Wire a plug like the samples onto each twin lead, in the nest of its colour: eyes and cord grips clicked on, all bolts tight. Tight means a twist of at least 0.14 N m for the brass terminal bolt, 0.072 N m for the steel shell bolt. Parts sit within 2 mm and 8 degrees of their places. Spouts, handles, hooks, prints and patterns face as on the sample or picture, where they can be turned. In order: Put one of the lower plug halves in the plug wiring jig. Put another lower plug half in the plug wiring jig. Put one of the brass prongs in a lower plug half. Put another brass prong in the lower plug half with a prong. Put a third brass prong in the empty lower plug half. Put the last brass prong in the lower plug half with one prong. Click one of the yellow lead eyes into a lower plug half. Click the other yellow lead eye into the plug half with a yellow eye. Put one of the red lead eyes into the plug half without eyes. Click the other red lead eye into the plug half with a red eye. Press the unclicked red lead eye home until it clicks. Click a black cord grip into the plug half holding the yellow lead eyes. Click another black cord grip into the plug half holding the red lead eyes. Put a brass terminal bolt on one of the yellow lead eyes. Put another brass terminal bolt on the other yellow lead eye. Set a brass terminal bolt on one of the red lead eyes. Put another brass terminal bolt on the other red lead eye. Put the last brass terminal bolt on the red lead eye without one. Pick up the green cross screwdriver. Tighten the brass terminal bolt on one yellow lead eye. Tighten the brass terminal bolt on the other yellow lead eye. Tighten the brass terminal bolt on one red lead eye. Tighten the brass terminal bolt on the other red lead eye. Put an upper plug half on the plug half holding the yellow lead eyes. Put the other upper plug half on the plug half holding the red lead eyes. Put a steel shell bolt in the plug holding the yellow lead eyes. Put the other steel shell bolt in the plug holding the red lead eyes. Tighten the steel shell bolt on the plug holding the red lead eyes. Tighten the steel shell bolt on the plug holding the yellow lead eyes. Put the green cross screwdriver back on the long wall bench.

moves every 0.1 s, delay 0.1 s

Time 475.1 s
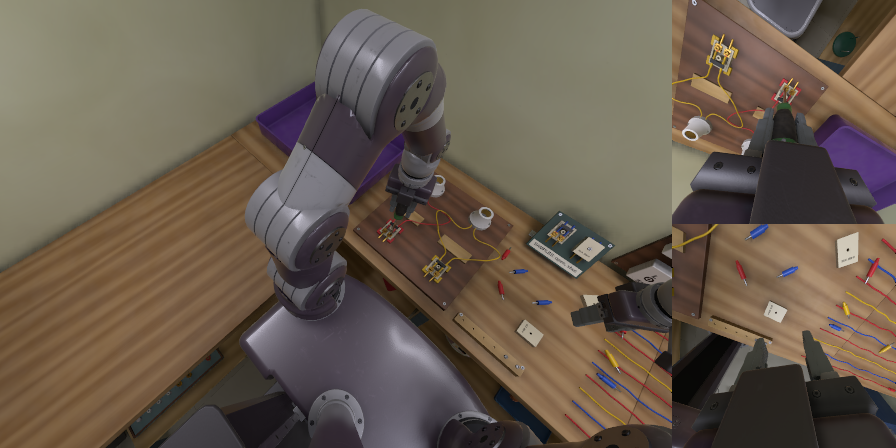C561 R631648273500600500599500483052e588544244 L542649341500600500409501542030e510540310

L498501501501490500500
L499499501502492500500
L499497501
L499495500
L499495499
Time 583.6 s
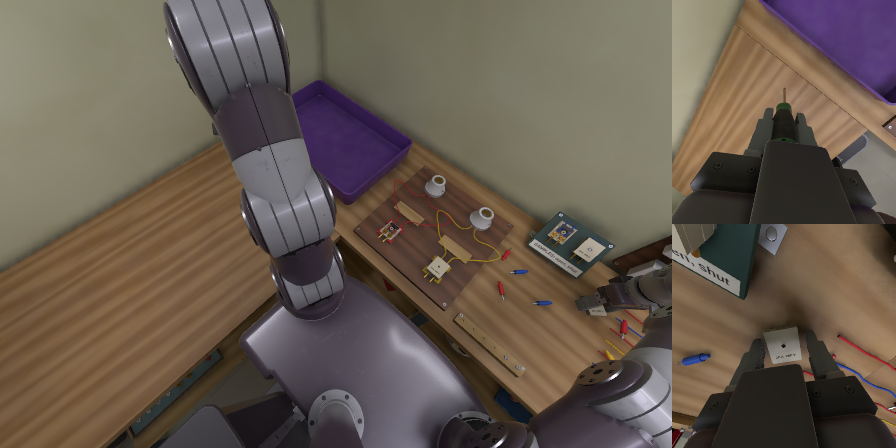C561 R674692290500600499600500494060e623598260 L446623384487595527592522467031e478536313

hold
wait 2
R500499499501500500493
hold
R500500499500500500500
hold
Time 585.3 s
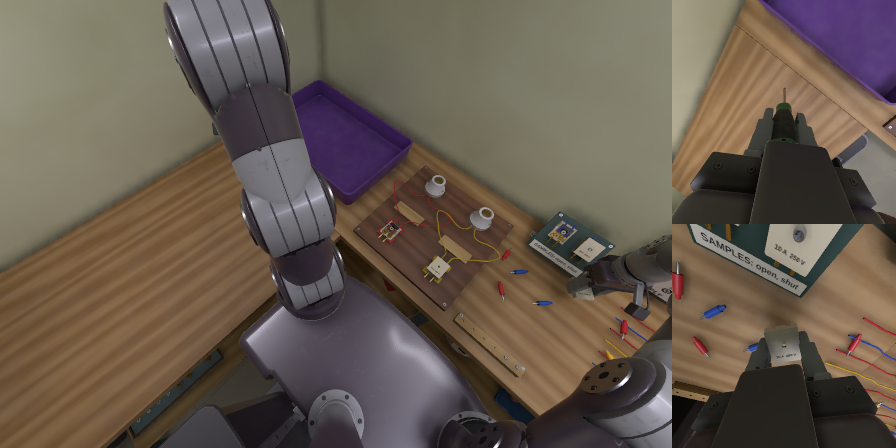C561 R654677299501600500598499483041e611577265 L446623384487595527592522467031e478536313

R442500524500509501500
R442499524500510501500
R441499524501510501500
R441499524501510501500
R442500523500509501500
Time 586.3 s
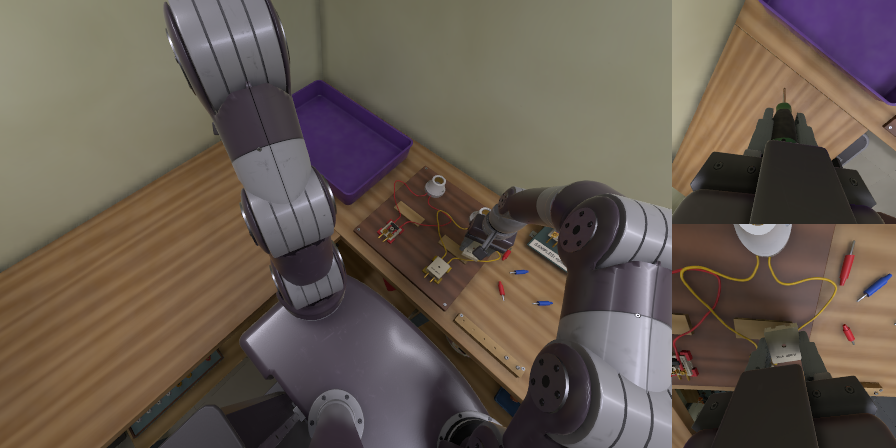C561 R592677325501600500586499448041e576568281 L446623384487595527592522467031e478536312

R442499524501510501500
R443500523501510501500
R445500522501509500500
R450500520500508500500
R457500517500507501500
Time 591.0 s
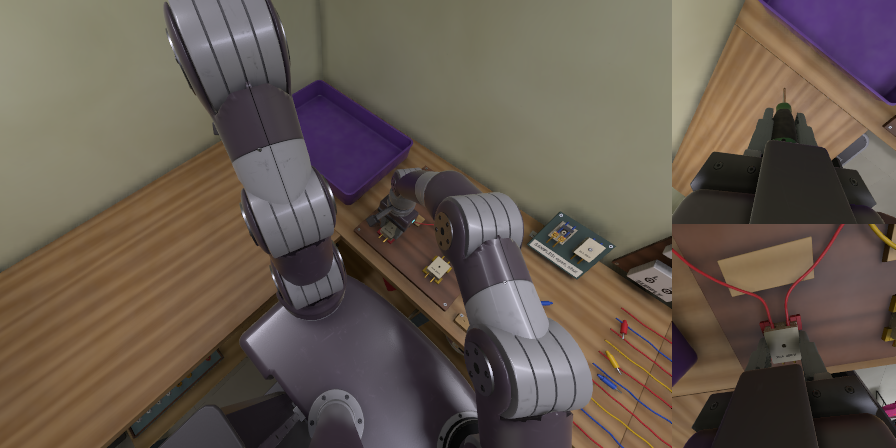C561 R543685344501600500569499427041e548582292 L446623383487595527592522467031e479536312

hold
R500499499
hold
hold
hold
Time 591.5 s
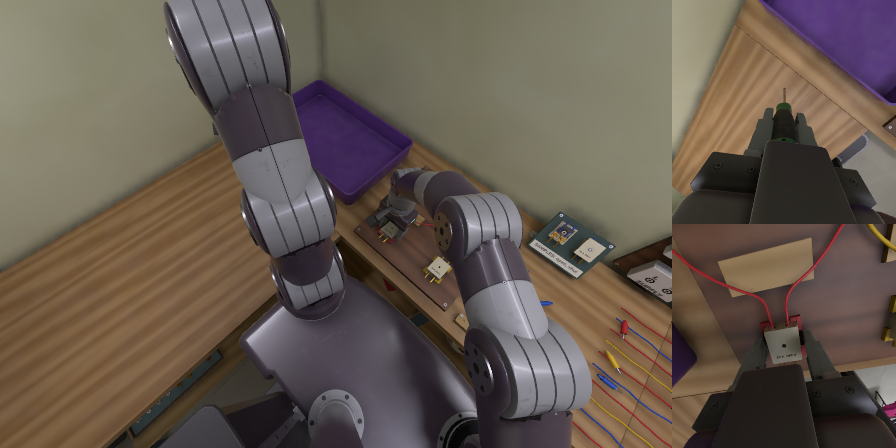C561 R543685344502600500569499427054e548582292 L446623383487595527592522467031e479536312

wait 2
R500493498
R500484498
R501473496
R501466492
R501469487
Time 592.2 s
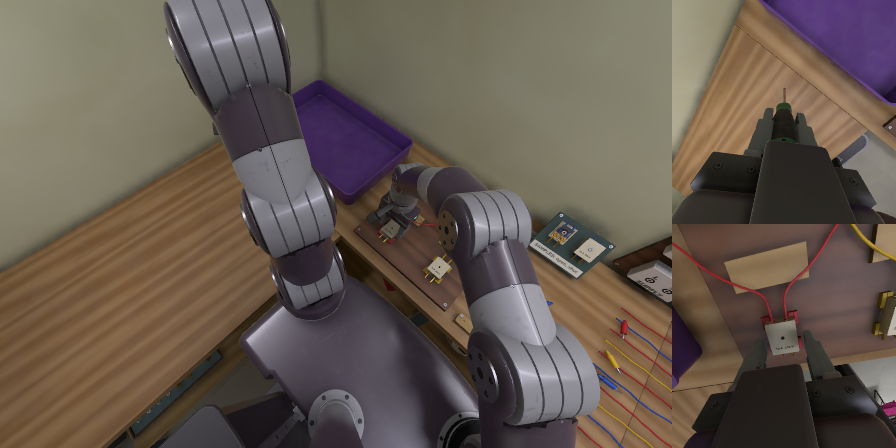C561 R543679344502600500569499427054e548577290 L446623383487596527592522467031e479536312

R501475485
R501484487
R501491490
hold
hold
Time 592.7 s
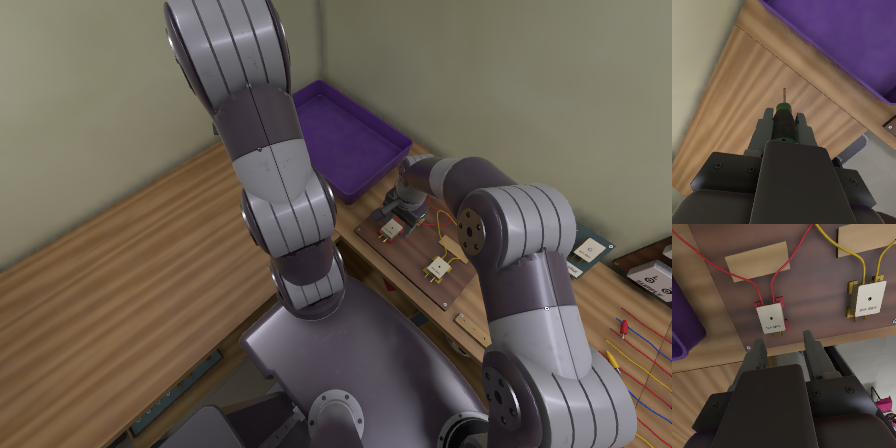C561 R544667338502600500569499427054e549566284 L446623383487595527592522467031e479536312

hold
B499500500
B491503500
B477507500
B464511500
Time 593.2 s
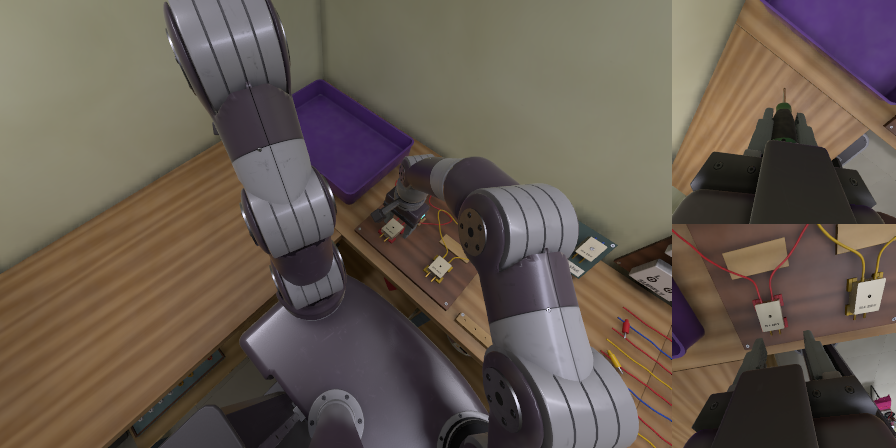C561 R543668337501600499569499427054e548566284 L445623383487595526592522467031e478536312

L494499495501500499500 B460512500
B465511500
B478506500
L508498503
hold
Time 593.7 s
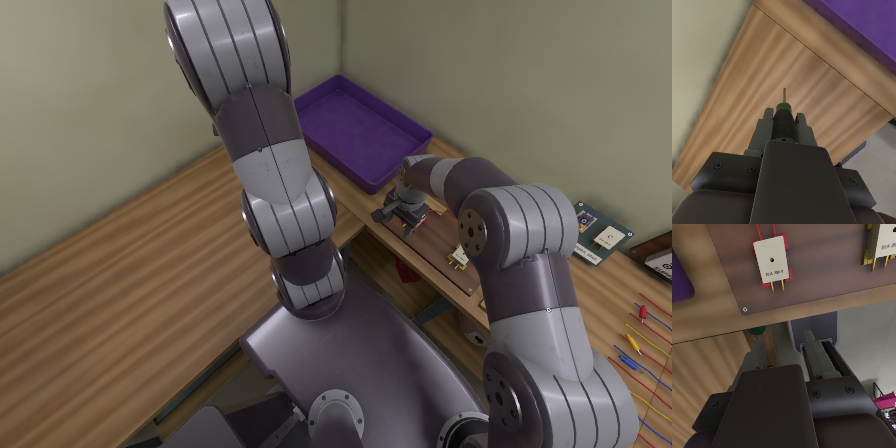C561 R545667338502600500569498427054e552566286 L447623384488595528592521467031e482536314

hold
R499499499
hold
hold
hold
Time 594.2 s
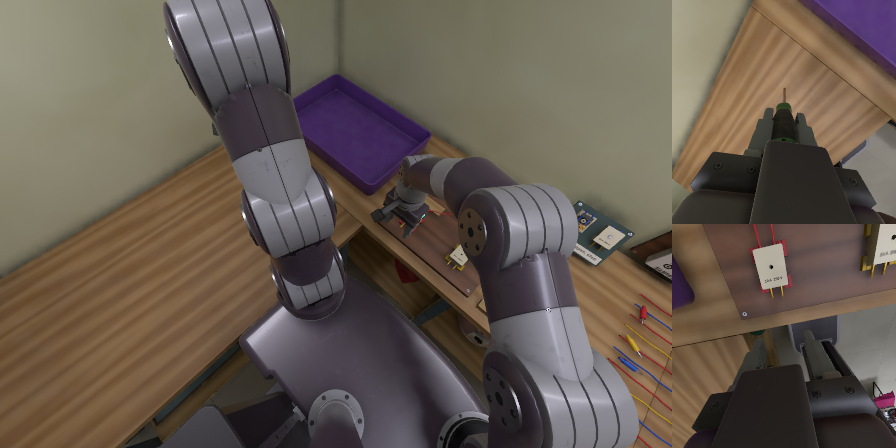C561 R544667338502600500569499427054e549566284 L446623383487595527592521467031e479536312

hold
hold
hold
R500493499
R502489497
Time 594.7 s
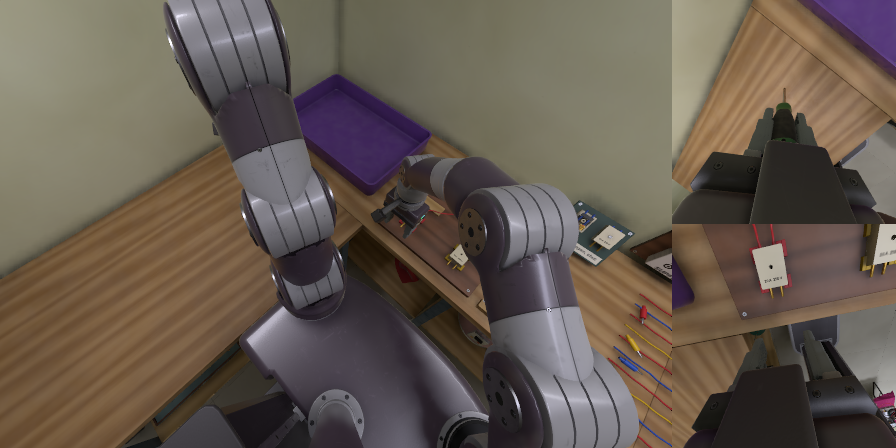C561 R544667338502600499569499427054e549566284 L446623383487595527592522467031e479536312

R513492488500502500500
R525499477500504500462
R535502469500505500500
R541503464500506500500
R544504462500507500500
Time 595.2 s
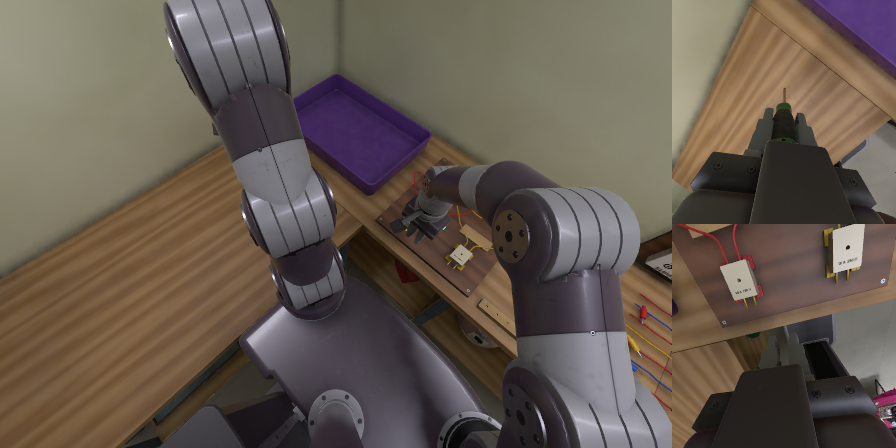C561 R556665327501600500564499423016e555560279 L446623383487595527592522467031e479536312

R545504461500507500500
R544504461499506500500
R544504461499506499500
R544504461500507499500
R545504461500507500500
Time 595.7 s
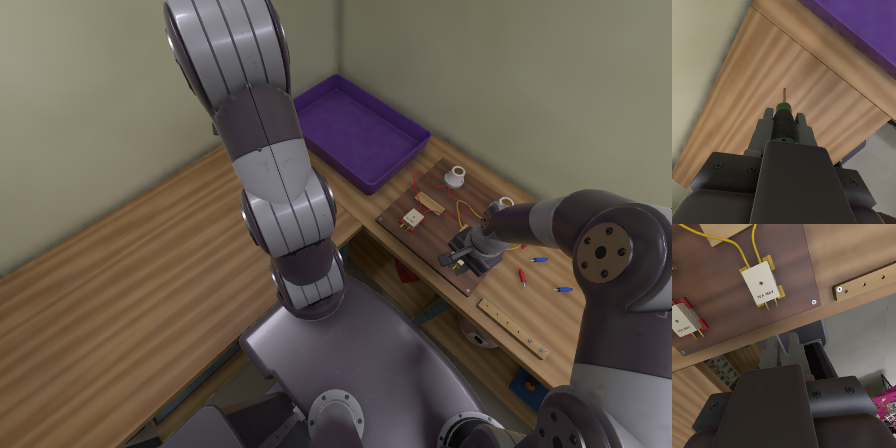C561 R580668307501600500554500416016e568554269 L446623384487595527592521467031e478536312

R544504461499507500500
R544503461499507499500
R545504460499506499500
R545504461499506499500
R543504462499507499500
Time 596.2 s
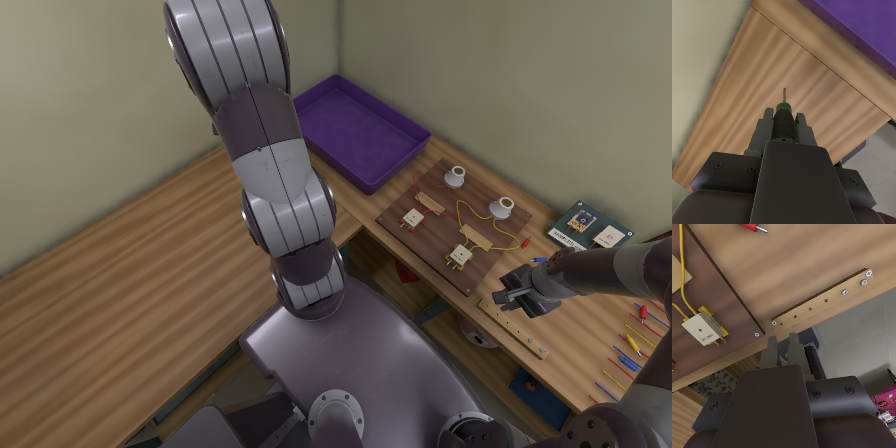C561 R604670286499600500543500410016e582552259 L446623384487595527592521467031e478536313

R542505463499507499500
R537508468500505499500
R530512474500504499500
R520515482499503499500
R512517489
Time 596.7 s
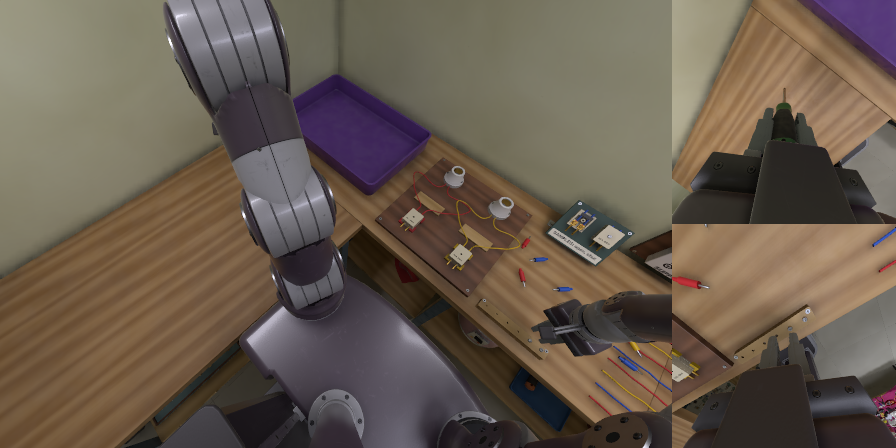C561 R622675270499600500534501406016e596555251 L446623384487595527592522467031e478536313

R506514495
R502509498
hold
hold
hold
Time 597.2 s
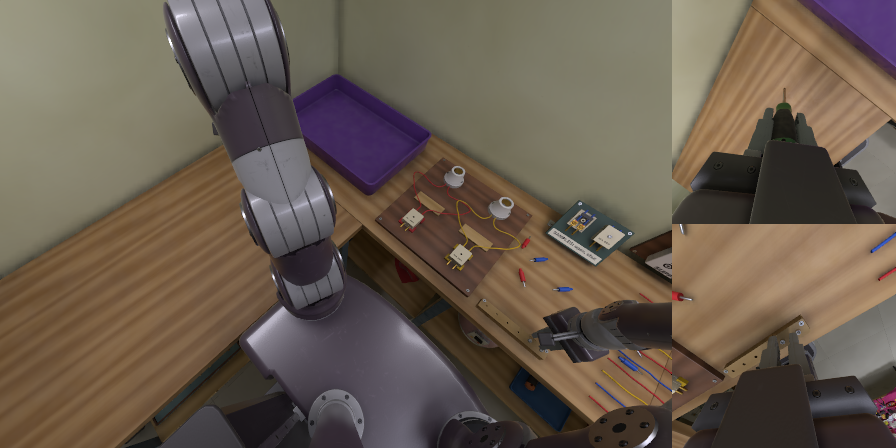C561 R625681268500600500533500406016e601560251 L446623384487595527592522467031e478536313

R500500499
hold
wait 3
R499503500
R498508501
R498510501
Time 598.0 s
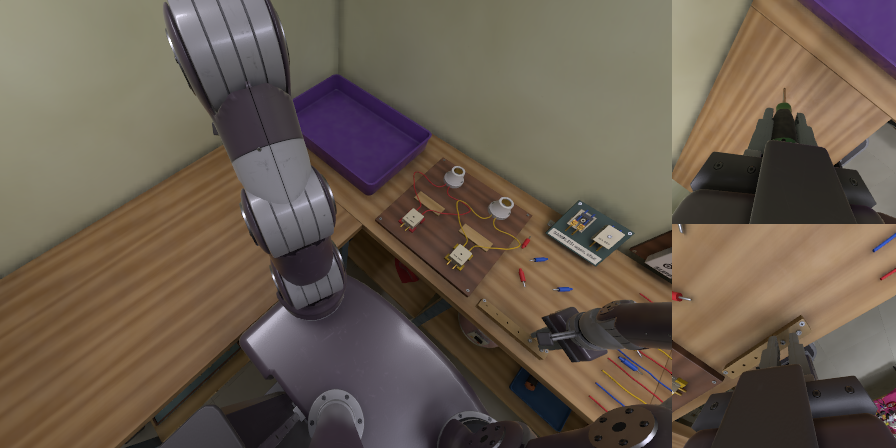C561 R624682268500600499533499406016e601561252 L446623384487595527592522467031e478536313

R499511501
R499509500
R499506499
hold
hold
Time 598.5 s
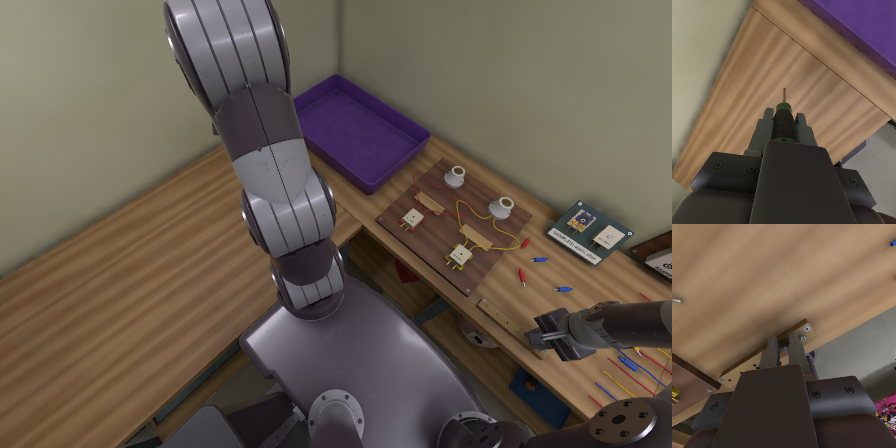C561 R624687269500600499533499406016e603564254 L446623384487595527592522467031e478536313

R500499500500500500490
hold
hold
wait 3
R500498499
R500497499
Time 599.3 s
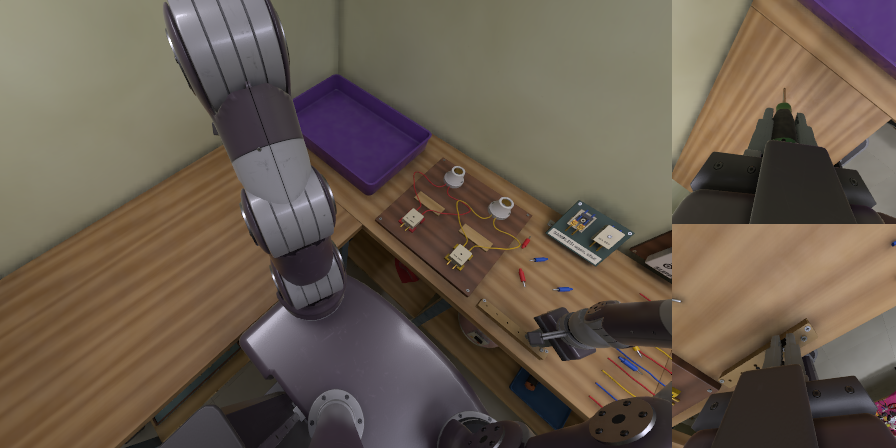C561 R624687269500600499533499406008e603565254 L446623384487595527592522467031e478536313

R500497499
R500496499
R500494499
R499491499
R497483502500499500500
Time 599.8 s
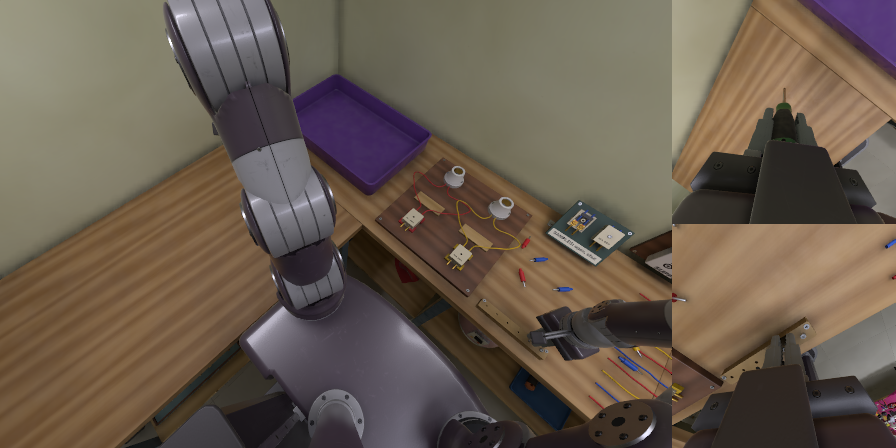C561 R624684269500600499533499406008e602563253 L446623384487595527592522467031e478536313

R494475509500497500500
R486476524500492500500
R477483539500488501500
R472490548500486501500
R471497550501485501500
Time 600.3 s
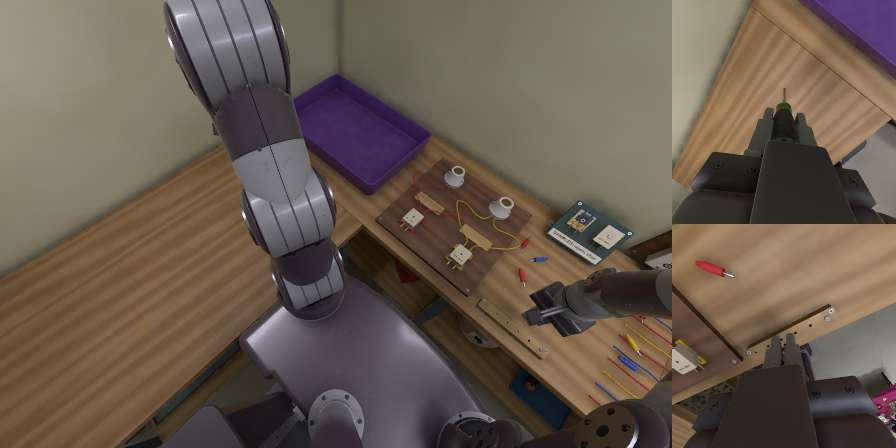C561 R617674282500600499546499411008e593556256 L446623384487595527592522467031e478536313

R470499551501484501500
R470500551501484500500
R471500549501485500500
R472500546501485501500
R476501542501487501500
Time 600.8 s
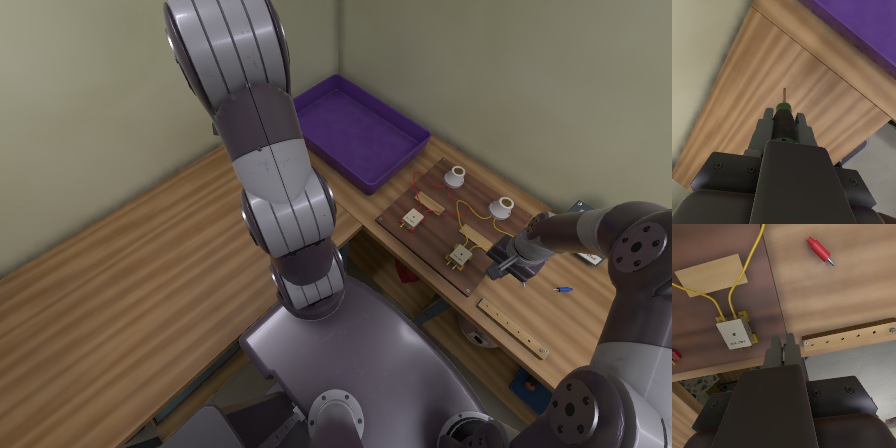C561 R601673310501600499569498428008e582560271 L446623384487595527592522467031e478536312

R479502536501489501500
R484504528501491501500
R489506519501494500500
R494508510501497500500
R498508503
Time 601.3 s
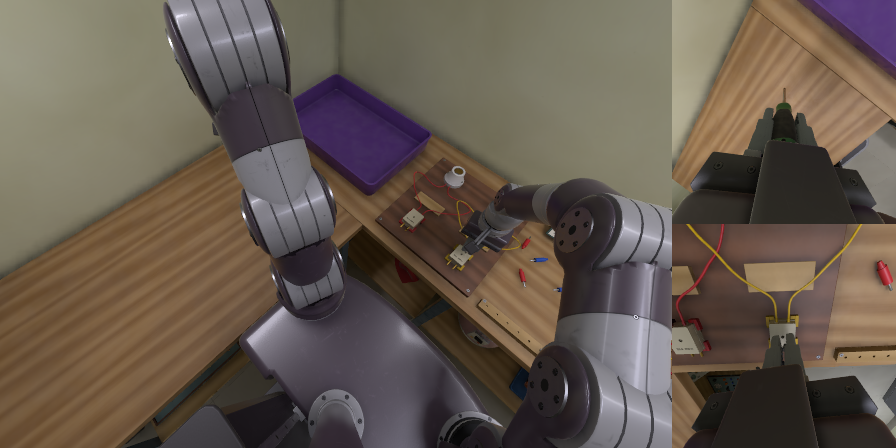C561 R592676325501600499580499440008e577567280 L446623383487595527592522467031e478536312

hold
R500501498
hold
hold
hold
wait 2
